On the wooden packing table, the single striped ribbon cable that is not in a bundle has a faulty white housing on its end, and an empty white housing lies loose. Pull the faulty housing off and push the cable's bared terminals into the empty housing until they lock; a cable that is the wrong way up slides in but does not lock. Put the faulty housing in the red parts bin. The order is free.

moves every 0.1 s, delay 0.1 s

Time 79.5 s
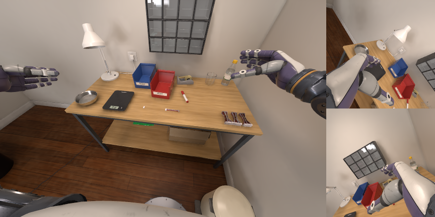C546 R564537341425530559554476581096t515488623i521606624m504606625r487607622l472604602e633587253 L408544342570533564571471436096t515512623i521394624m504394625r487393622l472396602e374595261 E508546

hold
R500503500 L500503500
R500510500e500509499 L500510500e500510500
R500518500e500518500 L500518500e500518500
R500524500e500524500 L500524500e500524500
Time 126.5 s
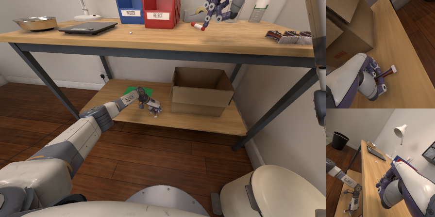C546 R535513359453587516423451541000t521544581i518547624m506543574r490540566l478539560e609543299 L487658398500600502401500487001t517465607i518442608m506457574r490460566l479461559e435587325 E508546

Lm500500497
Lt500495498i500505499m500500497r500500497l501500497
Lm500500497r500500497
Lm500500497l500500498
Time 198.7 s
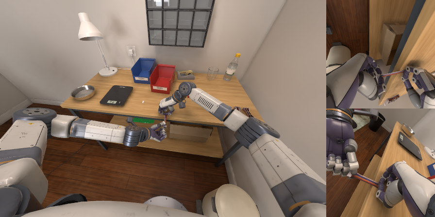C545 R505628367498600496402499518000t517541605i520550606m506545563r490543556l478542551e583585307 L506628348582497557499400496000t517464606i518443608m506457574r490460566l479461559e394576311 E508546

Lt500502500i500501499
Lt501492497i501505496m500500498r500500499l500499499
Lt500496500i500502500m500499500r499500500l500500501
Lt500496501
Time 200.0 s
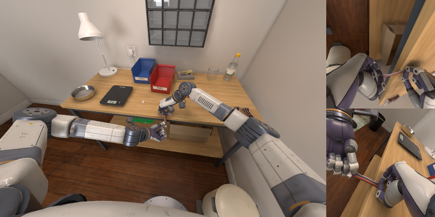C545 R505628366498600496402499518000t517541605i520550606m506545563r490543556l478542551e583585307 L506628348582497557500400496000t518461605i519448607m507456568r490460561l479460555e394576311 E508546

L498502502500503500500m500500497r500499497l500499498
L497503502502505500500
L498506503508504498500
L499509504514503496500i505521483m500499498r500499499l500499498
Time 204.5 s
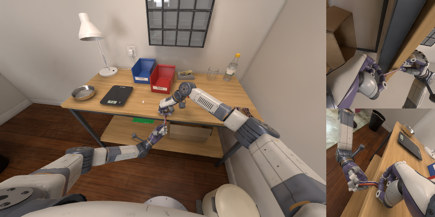C545 R505628367498600496402499518000t517541605i520550606m506545563r490543556l478542551e583585307 L507640355571429503473469409000t521461608i519448610m507455563r489457556l478459551e416617296 E508546

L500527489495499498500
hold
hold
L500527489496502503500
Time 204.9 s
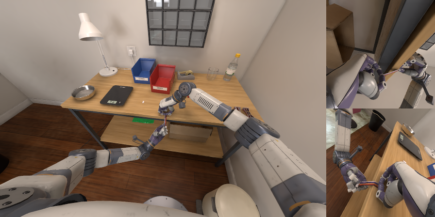C545 R505628367498600496402499518000t517541605i520550606m506545563r490543556l478542551e583585307 L506640355567426506474470409000t521461608i519447610m507455563r489457556l478459551e418619295 E508546

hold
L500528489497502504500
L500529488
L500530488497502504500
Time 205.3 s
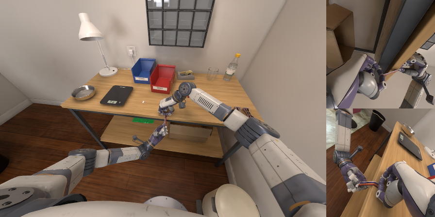C545 R505628367498600496402499518000t517541605i520550606m506545563r490543556l478542551e583585307 L506640355567426505473469409000t521461607i519447611m507455563r489457556l478459551e418619295 E508546

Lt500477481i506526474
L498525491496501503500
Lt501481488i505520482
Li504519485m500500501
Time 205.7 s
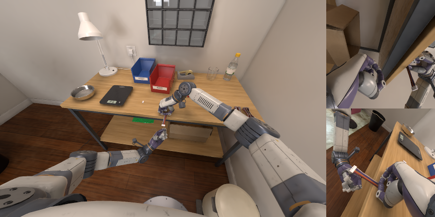C546 R505627366498600495402499518000t517541605i520550606m506545563r490543556l478542551e583585306 L506647350570429505473467410000t520457604i519449608m507455563r489457556l478459551e418620293 E508546

Lt501481487i505519484
hold
Ll501500501
Lt501480486i505520483
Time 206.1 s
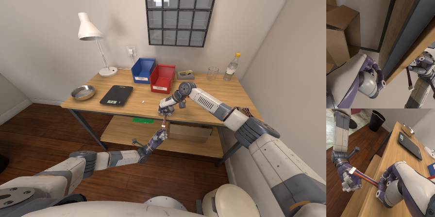C545 R505628366498600495402499518000t517541605i520550606m506545563r490543556l478542551e583585307 L506647350570429506473466410000t520457605i519449608m507455563r489457556l478459551e418620293 E508546

Lt502481485
Lt502482485i505519483
Lt502483485i505518483
L500501500498500501500t501484486i505517484
L498498494492502504500t500493492i503508491m500500502r500500502l500500501
L497496488486503507500t498506499i500493498m499501507r501502506l501501503
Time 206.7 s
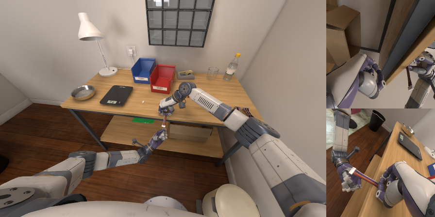C545 R505628366498600496402499518000t517541605i520550606m506545563r490543556l478542551e583585307 L506647350571430507473464411000t520457604i519449607m507455564r489457556l478459551e418620293 E508546

L496495485483503508500t498515503i499484501m499501509r501502508l501501505
L497494485482504508500t498516505r500502506l500501504
L497494486482504508500t499510503i499490503m500500505r500501504
L497494487482504508500i499497501l500500502
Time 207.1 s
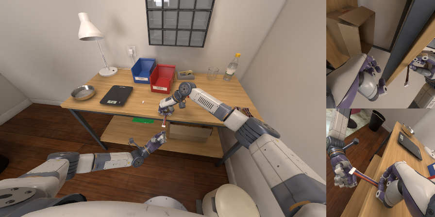C545 R505628366498600496402499518000t517541605i520550606m506545563r490543556l478542551e583585307 L505644344578441519474442423011t518471606i518435608m506456572r490460564l479460556e404614290 E508546

L497493488482504509500t499499499i499500500
L497492490483504509500i500502500r500500501l500500502
L497491492483504508500t500498500
L498491493483504508500i500502500e482481500
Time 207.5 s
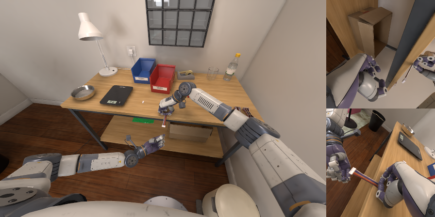C545 R505628366498600496402499518000t517541605i520550606m506545563r490543556l478542551e583585307 L504642339586456527479422441011t517471606i518434608m506456574r490460566l478460558e393608286 E508546

L499489494482504508500l500501501e485471515
L499489495482505508500l501501501e488462527
L498490496482504508500t500499500e492455534
L498491497482504508500
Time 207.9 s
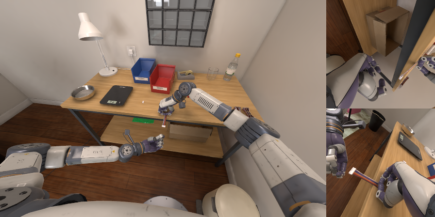C545 R505628366498600496402499518000t517541605i520550606m506545563r490543556l478542551e583585307 L504638336591471531485410460009t518470606i518435608m506456574r490460566l478461559e386597290 E508546

L498491499482504509500
L498490501483504508500
L499490504485503508500
L500491507487502506500
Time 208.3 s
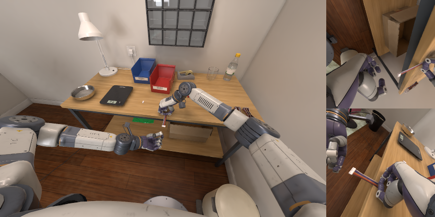C545 R505628366498600496402499518000t517541605i520550606m506545563r490543556l478542551e583585307 L503633334595491530495401486008t518469606i518435608m506456574r490460566l479461560e386577304 E508546

L501492513492501504500
L501494515
hold
L500501505
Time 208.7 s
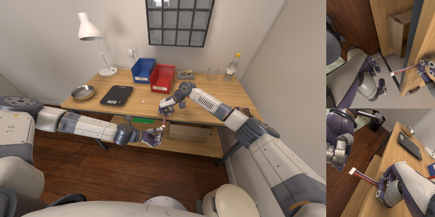C545 R505628366498600496402499518000t517541605i520550606m506545563r490543556l478542551e583585307 L503629338596498529499400495008t518469606i518435608m506456574r490460566l479461560e390563311 E508546

L500502503
hold
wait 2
L503500511500501500500
L505498519501502500500
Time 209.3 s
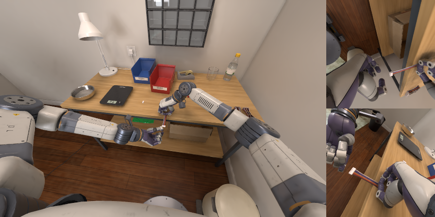C545 R505628366498600496402499518000t517541605i520550606m506545563r490543556l478542551e583585307 L503629339596498529499400495008t518469606i518435608m506456574r490460566l479461560e390563312 E508546

L504499519
L502500513
L501501509
L501501509
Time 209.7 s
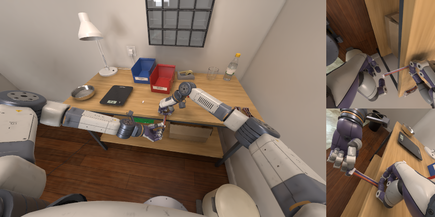C545 R505628366498600496402499518000t517541605i520550606m506545563r490543556l478542551e583585307 L505628344596497528499400494008t518469606i518435608m506456574r490460566l479461560e393560314 E508546

L502502510
L501501509
L501501507
hold
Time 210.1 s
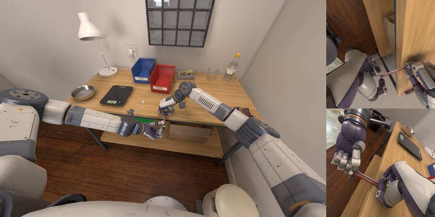C545 R505628366498600496402499518000t517541605i520550606m506545563r490543556l478542551e583585307 L505628347596497528499400494008t518469606i518435608m506456574r490460566l479461560e394560315 E508546

hold
Lt500496500i501505499
hold
Li501504500
Lt500498500i500504500
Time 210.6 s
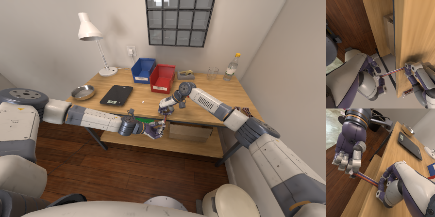C545 R505628366498600496402499518000t517541605i520550606m506545563r490543556l478542551e583585307 L505628347596497528499400494004t518467606i518439608m506456574r490460566l479461560e394559316 E508546

Li500504500
Lt500499500i500504500
Lt500498500i501504500
Lt500497500i501504500
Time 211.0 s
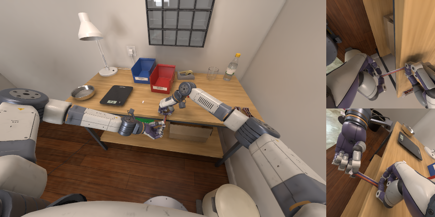C545 R505628366498600496402499518000t517541605i520550606m506545563r490543556l478542551e583585307 L505628347596497528499400494000t518465606i519443608m506456574r490460566l479461560e394559316 E508546

Lt500497500i501504500
Lt500497500i500503500
Lt500498498i500502498
Lt501492495i501508494m500500497r500500497l500500498
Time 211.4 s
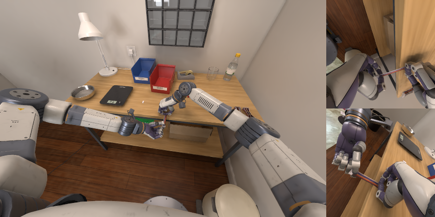C545 R505628366498600496402499518000t517541605i520550606m506545563r490543556l478542551e583585307 L505628347596497528499400494000t518462607i520447608m506456574r490460566l479461560e394559316 E508546

L500502502t501490494i502510493
Lm500500497r500500497l501500497
Lt501489494i502511493m500500497r500500497
Lt501488493i502512492m500500497r500500497l501499497
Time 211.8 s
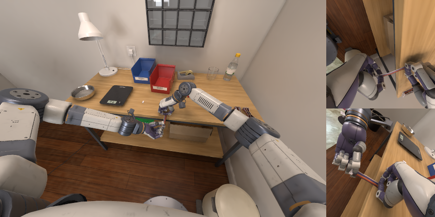C545 R505628366498600496402499518000t517541605i520550606m506545563r490543556l478542551e583585307 L505628347596498528499400494000t518461606i519448607m506456572r490460564l479461557e394559316 E508546

Lt502487492i503513491m500500497r500500497
Lt501489494i502511493m500500497r500500497l500500498
Lt501490495i501510494m500500497r500500497l500500498
L501502501499499500500t501488493i502512492m500500497l500500498
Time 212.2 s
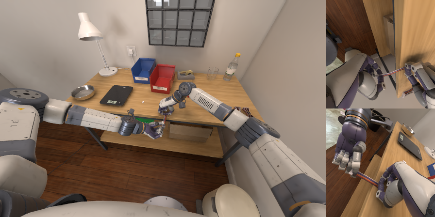C545 R505628366498600496402499518000t517541605i520550606m506545563r490543556l478542551e583585307 L505628347596498528499400494000t518461606i519448607m506456568r491460560l479460554e394559316 E508546

L501504501503499499500t502485491i503514490m500500497r500499498l500499498
L502507502511499497500t501489494i501510493m500500497l500499498
L501510504517500496500t502488493i502512492m500499498r499499499
L500511505520501496500t502486491i503514490m500499498r499499499l500499499
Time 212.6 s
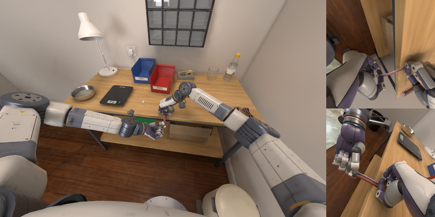C545 R505628366498600496402499518000t517541605i520550606m506545563r490543556l478542551e583585307 L506629347596496528499400490000t518461606i520448608m506456565r491460558l479460552e393565314 E508546

R503514502 L500510506520501496500t502483489i503516488m500499499
L500510506520500495500t503481487i504518486r500499499
L501509507520500495500t504479485i505520484r500498499
L501509507521500495500t504478484i505520483
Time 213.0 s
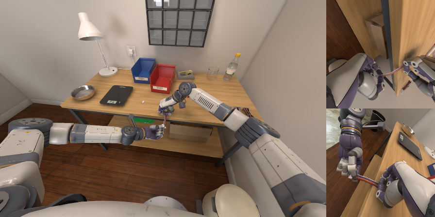C545 R505628366498600496402499518000t517541605i520550606m506545563r490543556l478542551e583585307 L506632349595482524492408461000t517461606i519448608m506455562r490459557l478458551e390584304 E508546

L501508508520500496500
L500508507517500497500t504480486i505519485
L501507507514500497500t504478484i505521483
L501507508515500497500t504479484i505520483e539563437
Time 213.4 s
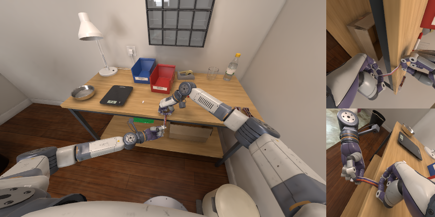C545 R505628367498600496402499518000t517541605i520550606m506545563r490543556l478542551e583585307 L507634350594471516487423438000t517461606i519448608m506455562r490457556l478458551e392607286 E508546

L500508509517500496500t504479485i505519484e554560437
L499507510518500496500t504478484i505521483e561548448
L499506510519500495500e560534465
L500506510519500495500t504480486i505519485
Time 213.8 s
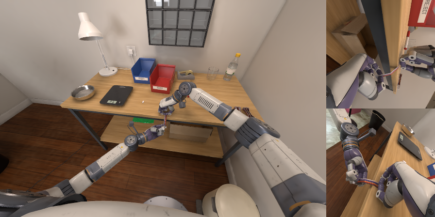C545 R505627367498600496402499518000t517541605i520550606m506545563r490543556l478542551e583585307 L507636352593465508484440422000t517461606i519448608m506455562r490457556l478458551e411629263 E508546

L501506510520500495500t504478483i505520482
L501505508515500497500
L500505504508501498500
L499507500
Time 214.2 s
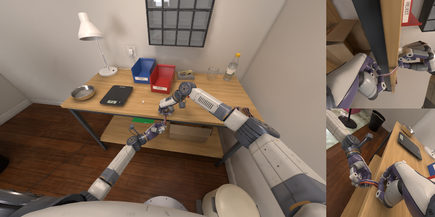C545 R505627367498600496402499518000t517541605i520550606m506545563r490543556l478542551e583585307 L507638355591459498481462409000t517461606i519448608m506455562r490457556l478458551e430636258 E508546

L499513497
L499517495499500500500
L499522493e510503491
L499522493e510503491
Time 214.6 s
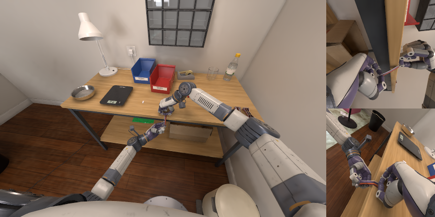C545 R505628367498600496402499518000t517541605i520550606m506545563r490543556l478542551e583585307 L507639354591458496480465408000t519461606i519448608m506455562r490457556l478458551e432636258 E508546

Le507502492
hold
hold
L498522493
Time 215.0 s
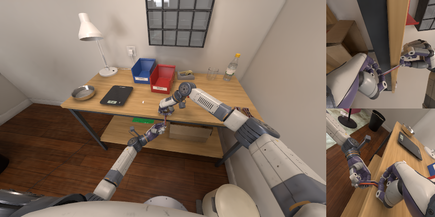C545 R505628367498600496402499518000t517541605i520550606m506545563r490543556l478542551e583585307 L507640354590457496480467408000t521460607i519448608m506455562r490457556l478458551e435637257 E508546

L498524493e506502491
L498526492e509502490
L498527491e509502489
L498528490e507502489
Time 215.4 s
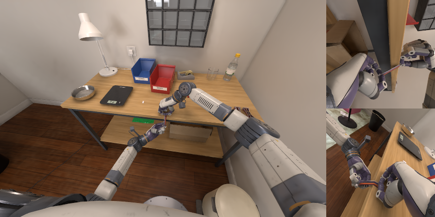C545 R505628367498600496402499518000t517541605i520550606m506545563r490543556l478542551e583585307 L507640354590457496480467408000t522460607i519448608m506455562r490457556l478458551e436637257 E508546

L498529490e507502489
hold
hold
L497529491
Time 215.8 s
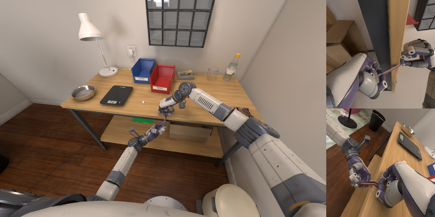C545 R505628367498600496402499518000t517541605i520550606m506545563r490543556l478542551e583585307 L507640354590457495480467408000t522460607i519448609m506455562r490457556l478458551e439638256 E508546

hold
hold
Lt499481484i505520483
Lt498482486i504518485
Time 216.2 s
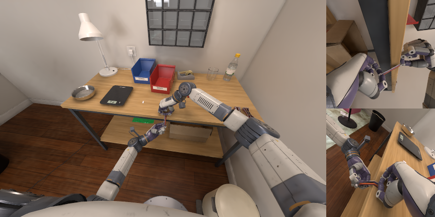C545 R505628367498600496402499518000t517541605i520550606m506545563r490543556l478542551e583585307 L507640354590457495480468408000t522460607i519447609m506455562r490457556l478458551e439638256 E508546

Lt498484487i504517486
Lt498484488i504517487
Lt498485488i504516487
Lt496486489
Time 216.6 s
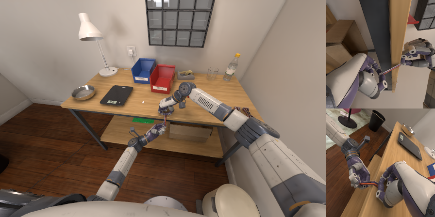C545 R505628367498600496402499518000t517541605i520550606m506545563r490543556l478542551e583585307 L507642353590458495480467408000t524459606i519447610m506455562r490457556l478458551e439638256 E508546

Lt491484488i504517487
Lt492494498i501505498m500501502r500500501l500500501
Lt492494498i501506497m500501503r500501502
Lt491498500i501502499m500501503r500501502l500501502
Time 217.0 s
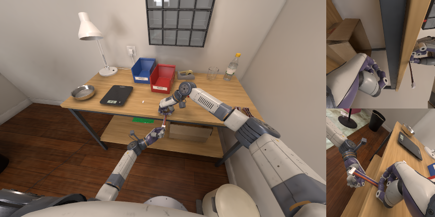C545 R505627366498600496402499518000t517541605i520550606m506545563r490543556l478542551e584585307 L506647351591458496480464409000t527454603i520452606m506455562r490457556l478458551e439638254 E508546

Lt491500499i500501498m500500504r500501503l501501503
L501501503t492498498i500503497m500500504r500501503l501501503
Lt493493495i501508494
Lt494491494i502510493m500500497r500499497l500499498
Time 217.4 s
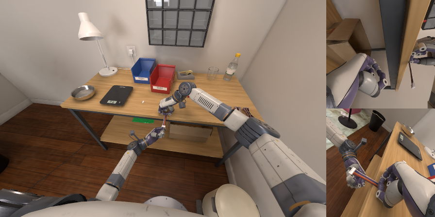C545 R505628366498600496402499518000t517541605i520550606m506545563r490543556l478542551e583585307 L506647351591458496480464409000t525456606i519449608m506456567r490459560l479460554e439638254 E508546

Lt494496497i501505497m500500497r500499497l500499498
Lt493502499i500501499m500500497l500499498
Li500500499
Lm500500501r500500501l500501501
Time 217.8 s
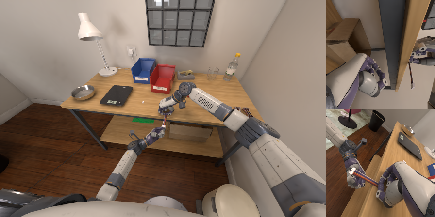C545 R505628366498600496402499518000t517541605i520550606m506545563r490543556l478542551e583585307 L507647351591458496480464409000t525457606i519449608m506456565r490458558l478459553e439638254 E508546

L499501498496500501500t497501499i500500499m500500502r500500502l501500501
L499498492489499502500t498505500i499495500r500501504l500500502
L498497486483498503500t499511502i499490500m500500507r500501504l501502505
L498495484481498503500t499511501i498489500r500500504l500502505
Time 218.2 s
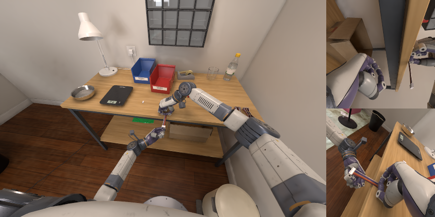C545 R505628366498600495402499518000t517541605i520550606m506545563r490543556l478542551e583585307 L506646350591459498480461410000t519460605i519447608m507456566r490458559l479459553e436638251 E508546

L498495485481498503500t500507500r500499503
L498495486481498502500m500500502r500500502l500500502
L498495488482498502500m500500502
L498495490483499502500t500499500r500501501e452479518
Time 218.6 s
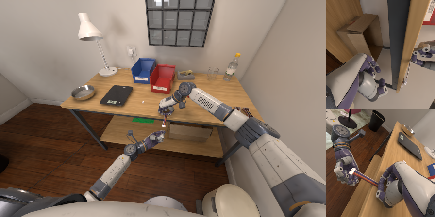C545 R505628366498600496402499518000t517541605i520550606m506545563r490543556l478542551e583585307 L506644343593465512486436424009t518470606i517435608m507456573r490458564l479461559e419634247 E508546

L498494492485499502500i500501500r500501501e464482515
L499493492484499501500
L499491493482498502500r500501501
L498492494481498503500
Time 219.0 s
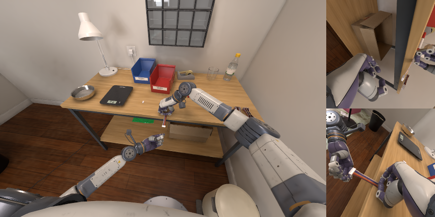C545 R505628366498600496402499518000t517541605i520550606m506545563r490543556l478542551e583585307 L505641340593470520489423437009t518470606i517435608m507456574r490459565l479461559e405627251 E508546

L497492495481498503500
L497491496481498503500
L498490496481497502500
L499490497481498502500
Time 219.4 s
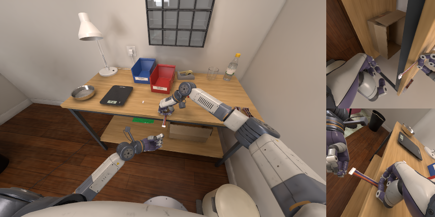C545 R505628366498600496402499518000t517541605i520550606m506545563r490543556l478542551e583585307 L504637336594481530494408462008t518469606i518436608m507456574r490460566l479461559e410630245 E508546

L499489498481498502500
L499489502483498503500
L500489504485499503500
L501490509490500501500
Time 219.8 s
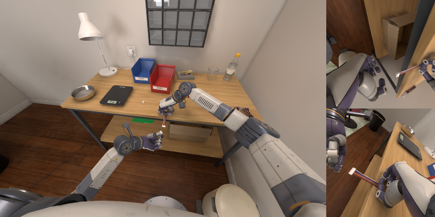C545 R505628366498600496402499518000t517541605i520550606m506545563r490543556l478542551e583585307 L503632335593493536498401486008t518469606i518436608m507456574r490460566l479461559e413631248 E508546

L502493513
L501497512499500500500
hold
hold
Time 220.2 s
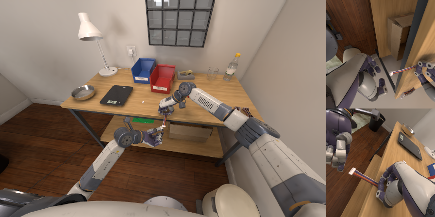C545 R505628366498600496402499518000t517541605i520550606m506545563r490543556l478542551e583585307 L503629338593497537499400495008t518469606i518436608m507456574r490460566l479461559e415632255 E508546

hold
hold
L502501511500502500500
L503500519501503500500
L503501519501503500500
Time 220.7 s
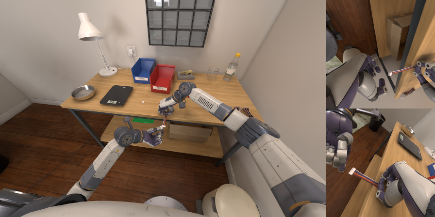C545 R505628366498600496402499518000t517541605i520550606m506545563r490543556l478542551e583585307 L504629340593497536499400494008t518469606i518436608m507456574r490460566l479461559e415632257 E508546

L502501512
L501501509
L501502509
L502502510
